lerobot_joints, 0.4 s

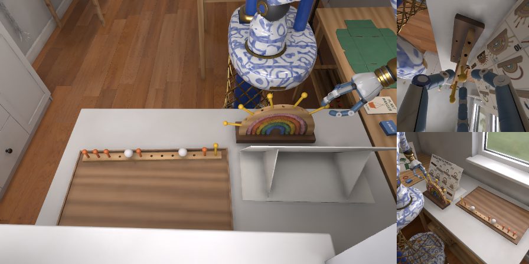R joints -38 40 16 106 -36 79 87, 356 174 185, 2 -70 -71, 98 -14 16, 37, tips 0 -27 146, 23 14 147, -23 14 146. Torso joints 567. Base. Camera 945 -197 836, -59 -6 -81, -4 100 -4
{"j1.pos": -37.9, "j2.pos": 39.8, "j3.pos": 15.8, "j4.pos": 105.9, "j5.pos": -36.3, "j6.pos": 78.5, "j7.pos": 87.0, "grip.pos": 26, "thumb_x.pos": 0.0, "thumb_y.pos": -26.8, "thumb_z.pos": 146.5, "index_x.pos": 22.9, "index_y.pos": 13.6, "index_z.pos": 146.6, "middle_x.pos": -23.0, "middle_y.pos": 13.7, "middle_z.pos": 146.4, "t1.pos": 566.7, "forward.pos": 0.0, "left.pos": 0.0, "turn_left.pos": 0.0}

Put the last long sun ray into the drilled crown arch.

{"j1.pos": -34.3, "j2.pos": 31.5, "j3.pos": 19.0, "j4.pos": 103.8, "j5.pos": -32.7, "j6.pos": 83.0, "j7.pos": 82.5, "grip.pos": 27, "thumb_x.pos": 0.0, "thumb_y.pos": -26.7, "thumb_z.pos": 146.3, "index_x.pos": 22.7, "index_y.pos": 13.3, "index_z.pos": 146.4, "middle_x.pos": -22.8, "middle_y.pos": 13.5, "middle_z.pos": 146.2, "t1.pos": 565.9, "forward.pos": 0.0, "left.pos": 0.1, "turn_left.pos": 0.0}
